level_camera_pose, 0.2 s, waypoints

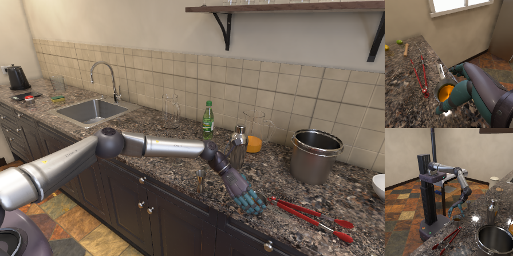R 231 569 612, 68 72 11, 16 0 -99, 96, tips 15 -12 123, 21 106 124, 4 106 125, -13 107 122, -28 104 102. Camera 638, 0 44 90, 100 -1 0
R558642403568572511516500401096t500500500i500500500m500500500r500500500l500500500

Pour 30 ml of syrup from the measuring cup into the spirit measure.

R558647403568572511516500401096
